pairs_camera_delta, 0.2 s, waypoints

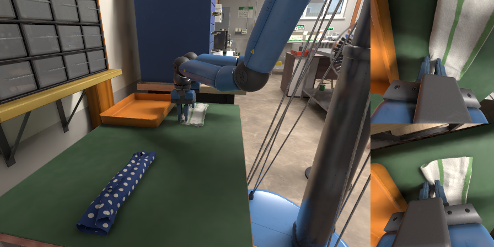R 28 -95 1084, 1 91 41, 98 7 -18, 18. L -9 -25 928, 1 91 41, 98 7 -19, 18. Base. Camera 1129, -1 -91 -41

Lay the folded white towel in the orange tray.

R: position x=+4 y=+6 z=+3 grip=-9 | L: position x=+3 y=+6 z=+1 rotation rx=-0.4 ry=-0.2 rz=+0.4 grip=-8 | base forward=+0 left=+0 turn_left=+0.0
